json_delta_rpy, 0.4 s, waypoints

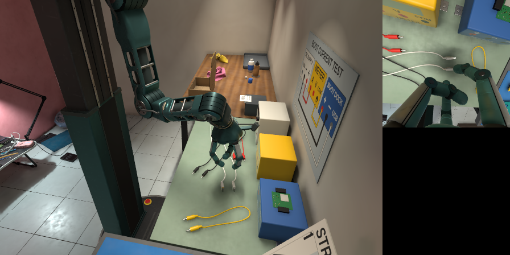R 416 -72 102, 17 -8 -98, -27 -96 3, 37, tips 0 29 107, 22 13 152, -22 13 152. Base. Camera 447 -690 629, -22 81 -54, 97 25 -2

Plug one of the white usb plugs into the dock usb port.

{"arm": {"position": {"x": -0.5, "y": -3.3, "z": -16.4}, "rotation": {"roll": -20.1, "pitch": 10.2, "yaw": 11.4}, "thumb": {"thumb_x": 0.0, "thumb_y": -0.1, "thumb_z": 0.1}, "index": {"index_x": 0.1, "index_y": 0.3, "index_z": 0.1}, "middle": {"middle_x": -0.1, "middle_y": 0.3, "middle_z": 0.1}}}
